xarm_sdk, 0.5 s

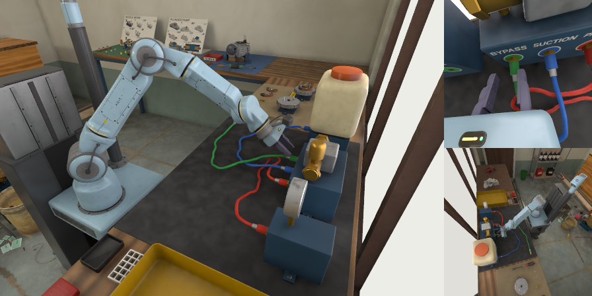R 650 303 938, 77 4 -63, 5 -100 -1, 33. Base. Camera 787 -388 1405, -40 73 -55, 88 47 -1
arm.set_servo_cartesian([650.1, 303.2, 938.5, -179.0, -50.9, 1.9])
arm.set_gripper_position(393)
base.move(0.0, 0.0, 0.0)

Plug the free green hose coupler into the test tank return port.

arm.set_servo_cartesian([581.2, 349.3, 954.2, -179.3, -51.4, 20.6])
base.move(0.1, 0.1, 0.0)
